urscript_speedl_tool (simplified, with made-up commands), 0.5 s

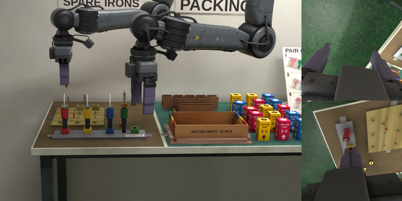R -284 336 1419, 1 100 0, -10 0 99, 5. L -14 322 1113, 0 100 0, -33 0 94, 94. Base. Camera 528, 1 27 96, 100 -3 0

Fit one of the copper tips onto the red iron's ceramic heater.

right: speedl(in_tool([0.012, -0.032, 0.008, 0.00, 0.00, 0.00]), a=5)
right: rq_move(240)
left: speedl(in_tool([0.000, 0.000, 0.000, 0.00, 0.00, 0.00]), a=5)
left: rq_move(0)
set_base([0.000, 0.000, 0.000])
